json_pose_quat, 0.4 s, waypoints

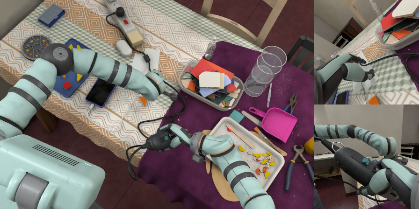R 446 -24 153, -67 48 -56, 46 87 20, 14, tips 9 14 106, 16 45 102, 4 35 93. L 642 134 42, 0 1 -100, -84 -54 0, 8, tips 25 -42 100, 18 -92 103, 5 -34 56. Base. Camera 126 -202 1155, 38 23 -90, 63 -77 7
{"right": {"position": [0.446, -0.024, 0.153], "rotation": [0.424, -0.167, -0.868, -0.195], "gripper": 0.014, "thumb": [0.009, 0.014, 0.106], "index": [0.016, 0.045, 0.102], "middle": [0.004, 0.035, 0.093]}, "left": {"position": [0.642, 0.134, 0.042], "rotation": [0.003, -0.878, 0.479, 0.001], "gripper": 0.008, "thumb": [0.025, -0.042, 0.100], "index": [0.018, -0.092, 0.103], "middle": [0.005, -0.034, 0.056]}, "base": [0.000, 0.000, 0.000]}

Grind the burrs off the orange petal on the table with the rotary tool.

{"right": {"position": [0.447, -0.024, 0.154], "rotation": [0.423, -0.164, -0.870, -0.193], "gripper": 0.000, "thumb": [0.012, 0.030, 0.105], "index": [0.017, 0.030, 0.095], "middle": [0.005, 0.029, 0.087]}, "left": {"position": [0.642, 0.134, 0.043], "rotation": [-0.001, -0.878, 0.478, -0.003], "gripper": 0.059, "thumb": [0.013, 0.010, 0.103], "index": [0.014, -0.089, 0.104], "middle": [0.005, -0.036, 0.061]}}
